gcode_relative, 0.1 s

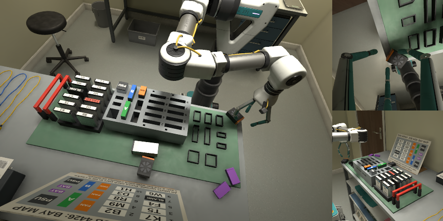R 392 112 888, -1 1 -100, -73 -68 0, 70, tips 0 -42 200, 36 21 200, -36 21 200. Base. Camera 870 -250 1538, -56 -1 -83, -16 98 10

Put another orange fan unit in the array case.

G91 G1 X-0.2 Y0.5 Z-7.1 A-0.1 B-0.4 C0.0 S70.8
